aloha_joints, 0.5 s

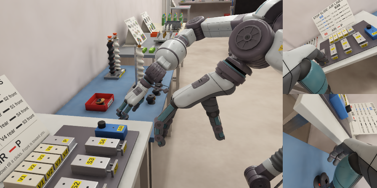R joints 105 60 -102 113 30 -42 23, 741 -265 76, 37 -33 -87, 67 74 0, 70, tips 21 12 153, 33 103 154, 9 103 154. L joints 76 87 -38 140 66 -75 54, 543 345 329, 0 0 -100, -100 0 0, 119, tips 22 14 152, 30 -130 154, 6 -130 154. Torso joints 421. Base. Camera 650 850 664, 2 -92 -40, -100 0 -4
[1.324, 1.518, -0.665, 2.435, 1.157, -1.308, 0.940, 1.00, 0.022, 0.014, 0.152, 0.030, -0.130, 0.154, 0.006, -0.130, 0.154, 1.840, 1.055, -1.786, 1.964, 0.520, -0.736, 0.406, 0.59, 0.021, 0.012, 0.153, 0.033, 0.103, 0.154, 0.009, 0.103, 0.154, 0.421, 0.000, 0.000, 0.000]

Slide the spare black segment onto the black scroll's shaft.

[1.324, 1.519, -0.665, 2.435, 1.157, -1.307, 0.940, 1.00, 0.022, 0.014, 0.152, 0.030, -0.130, 0.154, 0.006, -0.130, 0.154, 1.795, 1.035, -1.790, 1.868, 0.506, -0.642, 0.373, 0.59, 0.021, 0.013, 0.153, 0.033, 0.102, 0.154, 0.009, 0.103, 0.154, 0.421, 0.000, 0.000, 0.000]
